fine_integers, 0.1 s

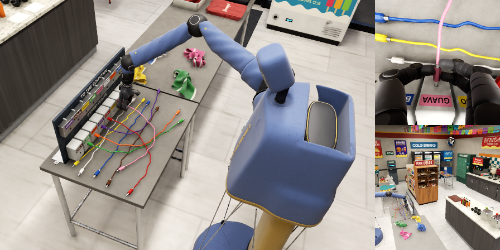R 907 -385 51, 9 -1 -100, 5 100 0, 8, tips 0 -17 157, 15 11 159, -15 16 159. Base. Camera 150 1082 1547, 16 -69 -71, -95 -30 8
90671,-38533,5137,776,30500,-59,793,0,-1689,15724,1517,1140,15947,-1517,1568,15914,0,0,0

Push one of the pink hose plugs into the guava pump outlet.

91059,-38565,5112,771,30496,-76,0,0,528,14192,1517,-852,14795,-1517,-336,14763,-3,-3,-2
